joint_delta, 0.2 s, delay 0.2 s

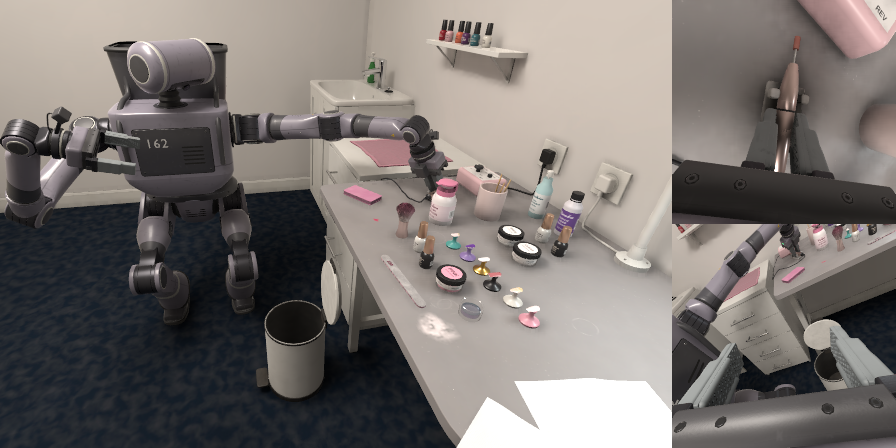R joints 59 24 -20 104 -72 83 -9, 409 -58 905, -9 96 -27, 96 1 -27, 94. L joints 108 57 -104 26 -111 83 89, 453 757 770, 0 49 -87, 86 45 25, 19. Torso joints 75. Camera 1355 181 1229, -83 24 -50, 26 97 4

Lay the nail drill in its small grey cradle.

R501500500500500500501500 L505491500481500505487517
